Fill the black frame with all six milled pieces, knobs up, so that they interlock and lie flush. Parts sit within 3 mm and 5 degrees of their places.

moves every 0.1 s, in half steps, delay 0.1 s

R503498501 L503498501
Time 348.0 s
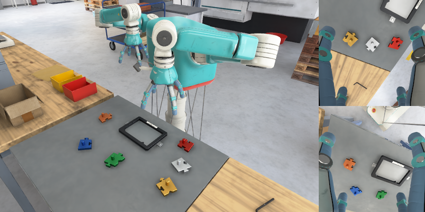C534 R469596496501600500546499411126t500427623i572500623m500572623r428500623e423560551 L503592395500600501454499589126t500573623i573500623m500427623r427500623e573552400

R503492501 L503492501
R503482501e499490498 L501482502e499490498
R500466500e499476498 L500466500e499478496
R500454500e501466497 L502454499e499470496
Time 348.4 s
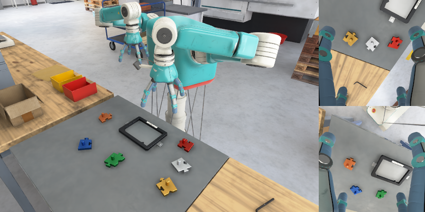C534 R469593496501600500546499411126t500427623i572500623m500572623r428500623e423559551 L503590395500600501454499589126t500573623i573500623m500427623r427500623e573551399

R501448502e502462499 L503448501e497470497
R503454501e502464499 L501454502e497472497
R503460501e502466499 L501460502e499472496
R503462501e499468498 L501462502e499470498
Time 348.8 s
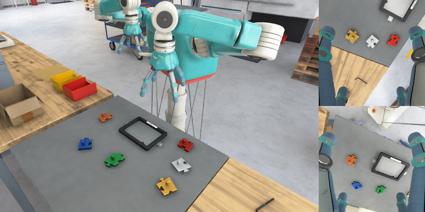C534 R469583496501600500546499411126t500427623i572500623m500572623r428500623e424551550 L503580395500600501454500589126t500573623i573500623m500427623r427500623e572545399

R501462502e500468500 L503462501e499468498
R501460502e500466500 L503460501e499470498
R502462499e499468498 L502462499e499470498
R502462499e501466497 L500460500e499470496
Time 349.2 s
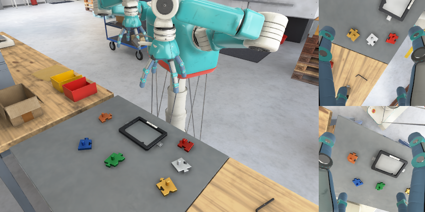C534 R469575496501600500546499411126t500427623i572500623m500572623r428500623e424543550 L503572395501600501454500589126t500573623i573500623m500427623r427500623e572538398

R501464502e499468498 L500464500e499470496
R501476502e497478499 L501476502e501478497
Le501492497
hold
